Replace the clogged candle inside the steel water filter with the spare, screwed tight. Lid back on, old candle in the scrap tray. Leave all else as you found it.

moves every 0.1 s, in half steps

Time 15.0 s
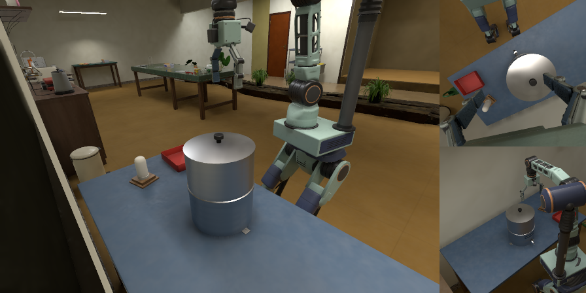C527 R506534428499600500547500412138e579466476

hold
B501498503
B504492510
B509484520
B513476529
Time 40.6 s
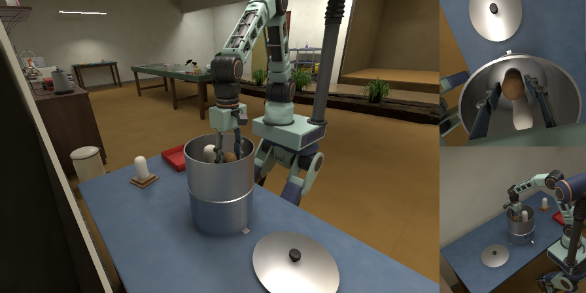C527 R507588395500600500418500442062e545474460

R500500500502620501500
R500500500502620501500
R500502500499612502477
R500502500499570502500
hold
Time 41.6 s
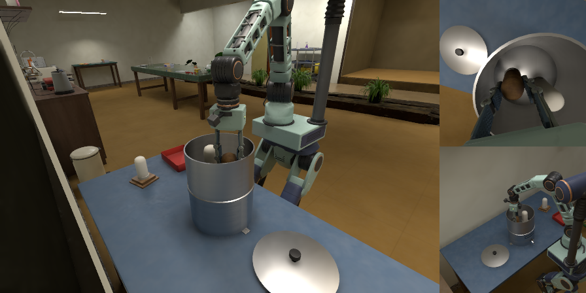C527 R507589395500600500402500519049e550474457

R500500500501404498500e480500512
R500500500501384498500
R500500500501382498500
R502500501501382498500
R502500501501380498500
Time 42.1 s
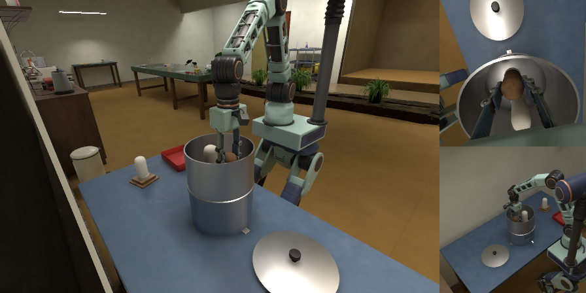C527 R506589395499600500428499431048e545474460

R502500501501378498500
R502500501501378498500
R502500501501378498500
R502500501501382498500
R502500501501382498500
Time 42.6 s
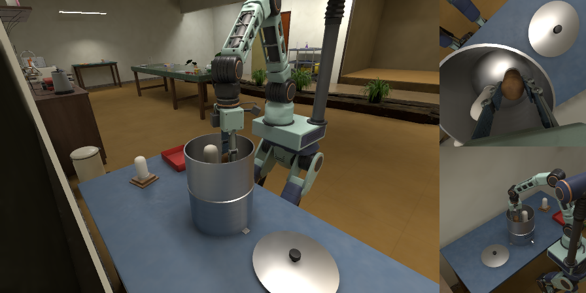C527 R506588395499600499542499409048e541475463

R502500501503378499500
R501500503503378499500
R501500503503380499500
R501498503503380499500
R501498503503380499500e471508512
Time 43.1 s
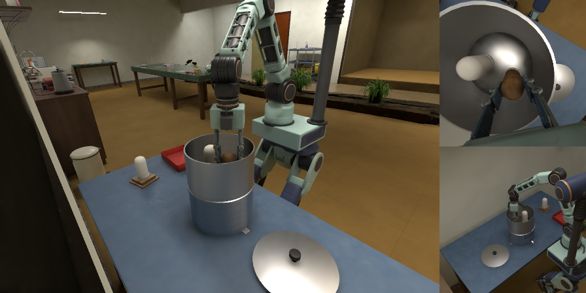C527 R506588395500600499600500499048e536475466

R501498503503378499500
R501496503501380498500
R501496503500380500500
R499494502501378498500
R499494502501378498500
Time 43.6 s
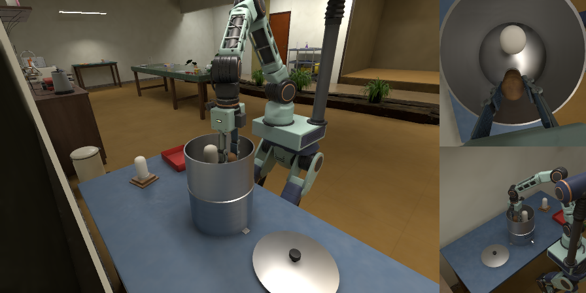C527 R507588395500600500544500590048e529477469

R499492502501378498500
R499492502501382498500
R499490502501382498500
R499490502501380498500
R499490502500380500500e456522520
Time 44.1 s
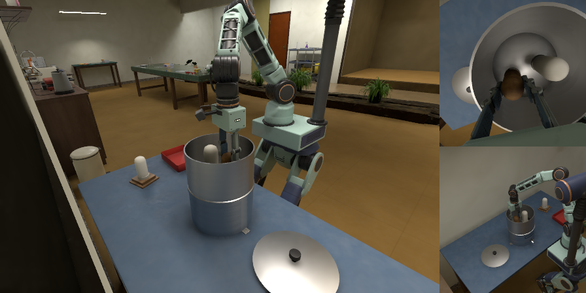C527 R507588395500600500447500585048e520481473

R500490500498380499500e454524519
R498490499498386499500
R500490500498428499500
R500490500498474499500
hold
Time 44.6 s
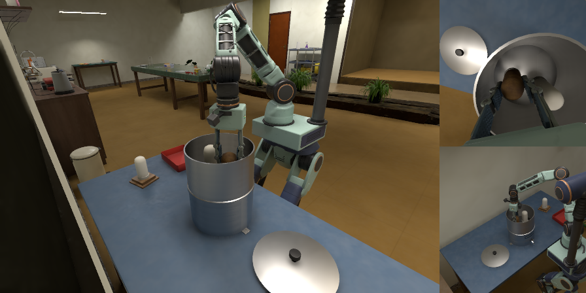C527 R506588395499600500403499525048e512486476

hold
R500490500498500499513
hold
hold
R499504502501502498500
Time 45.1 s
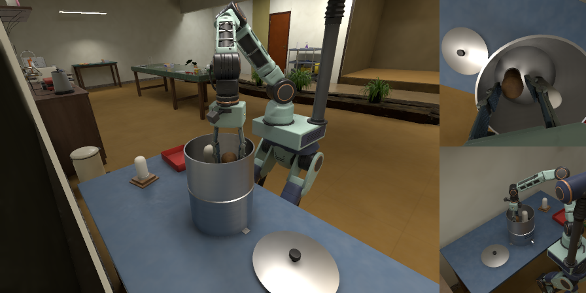C527 R506587395500600499403500524062e512485477

R502504501501510498500
R502502501501550498500
R502502501502594501500
R500500500502616501500
R500500500502620501500
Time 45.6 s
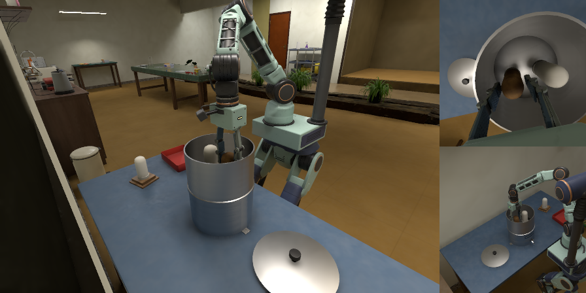C527 R506587395500600500432500574062e518482474

R500500500500622500500
R500500500499620502500
R500500500501620503500
R500500500502620501500
R500500500500620500500
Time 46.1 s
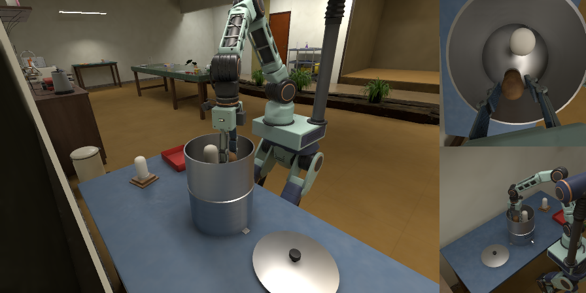C527 R506587395500600500537500593062e528477470

R500500500500622500500
R502502501502620501500
R500502500502618501500
R500500500500618500500
R500500500500620500500
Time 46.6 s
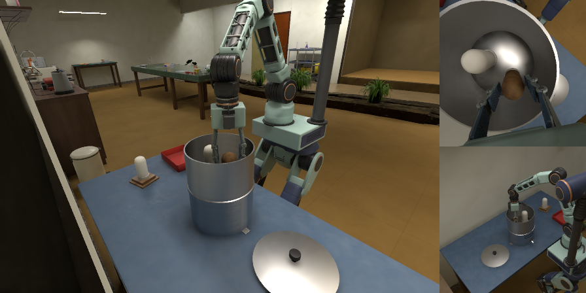C527 R506588395500600500600500495062e535475466

R500500500502620501500e515498492
R500500500502622501500
R500500500500620500500
R500500500499620502500
R502502501502620501500
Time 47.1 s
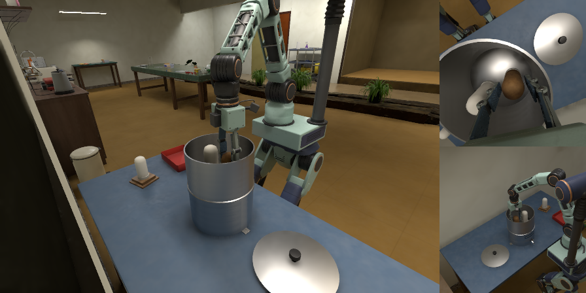C527 R506588395500600500548500413062e540475464

R502502501502620501500
R500500500501620503500
R500500500499620502500
R500500500499622502500
R500502500500620500500
